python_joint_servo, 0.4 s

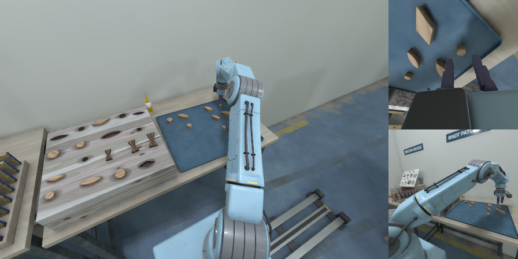R joints 37 60 18 50 -41 85 -92, 656 -345 62, 1 0 -100, 70 -71 0, 33. Torso joints 399. Base. Camera 13 146 629, 63 -32 -71, -45 -89 0
arm.servo_j([0.643, 1.054, 0.318, 0.866, -0.717, 1.488, -1.605])
arm.gripper.move(0.033)
torso.move(0.399)
base.move(0.000, 0.000, 0.000)

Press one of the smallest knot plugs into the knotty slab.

base.move(0.000, -0.004, 0.000)
